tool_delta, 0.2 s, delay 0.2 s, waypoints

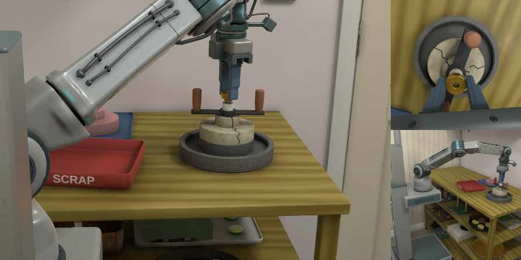R 81 371 1360, 0 100 0, 42 0 -91, 30. Base. Camera 519, 1 32 95, 100 -2 0

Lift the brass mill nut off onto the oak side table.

R500499495500500407470 B500500500
